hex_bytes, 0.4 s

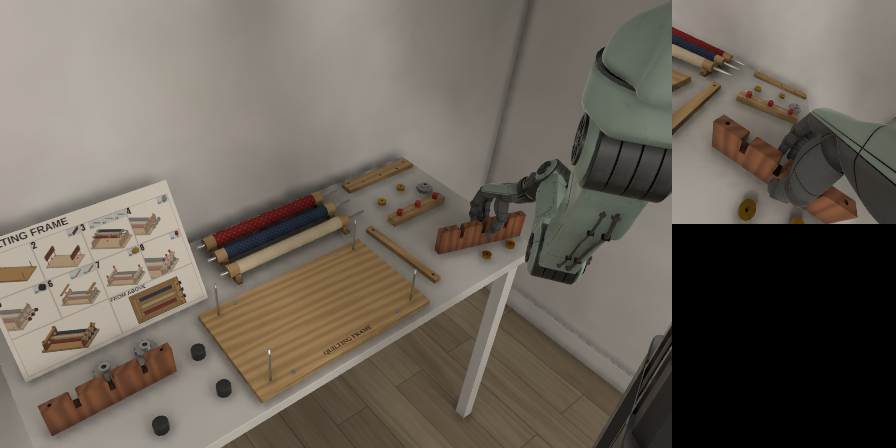R 437 985 1227, -17 98 -5, -42 -3 90, 42, tips 20 26 149, 27 86 150, 5 87 150, -16 87 145. Base. Camera 1871, 2 63 78, 100 -4 0

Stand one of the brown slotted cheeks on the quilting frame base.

7CC80095380880D7FFA2E800800800800800800800800800800800800800800800
